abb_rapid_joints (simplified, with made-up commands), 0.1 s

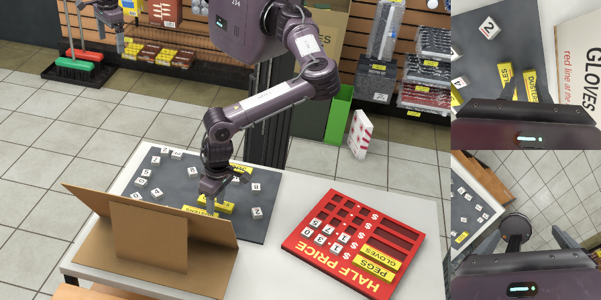R joints -39 143 53 107 -77 36 150, 463 -202 331, 0 0 -100, 0 -100 0, 110. L joints 89 62 -109 87 -70 0 44, 483 383 63, -1 0 -100, 95 31 0, 41. Torso joints 775. Base. Camera 1156 1171 1084, -52 -59 -62, -77 63 5
T_ROB_R: MoveAbsJ [-38.7,142.6,52.6,106.8,-76.9,36.2,150.3], v10, fine, tool0;
T_ROB_R: g_MoveTo 110.0;
T_ROB_L: MoveAbsJ [89.2,61.6,-109.5,87.5,-70.0,0.4,44.1], v10, fine, tool0;
T_ROB_L: g_MoveTo 40.9;
Set_torso [775.4];
Set_base [0.0,0.0,0.0];

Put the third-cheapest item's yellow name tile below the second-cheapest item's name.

T_ROB_R: MoveAbsJ [-38.6,142.5,52.7,107.0,-76.9,36.2,150.4], v10, fine, tool0;
T_ROB_L: MoveAbsJ [87.5,56.2,-107.0,83.6,-70.7,0.4,57.2], v300, fine, tool0;
